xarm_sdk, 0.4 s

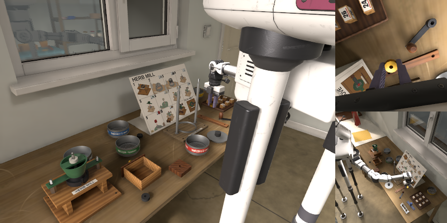R 817 -300 76, 0 1 -100, -97 -24 0, 26. Base. Camera -105 416 590, 81 -38 -45, -42 -91 2
arm.set_servo_cartesian([816.8, -300.4, 75.5, 179.9, 0.3, -76.4])
arm.set_gripper_position(202)
base.move(0.0, 0.0, 0.0)

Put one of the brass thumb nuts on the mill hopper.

arm.set_servo_cartesian([816.9, -300.3, 143.9, 179.8, 0.9, -58.5])
arm.set_gripper_position(0)
base.move(-0.1, 0.0, 0.0)
